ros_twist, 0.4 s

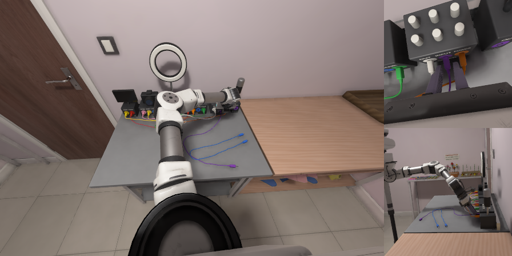R 895 -265 857, 53 -2 -85, -4 -100 0, 23. Base. Camera 249 -8 1412, 67 -6 -74, -9 -100 0

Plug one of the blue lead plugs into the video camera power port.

twist: {linear: {x: -0.107, y: -0.014, z: 0.058}, angular: {x: 0.00, y: -0.01, z: -0.56}}
gripper: {position: 0.026}
cmd_vel: {linear: {x: 0.000, y: 0.000}, angular: {z: 0.000}}
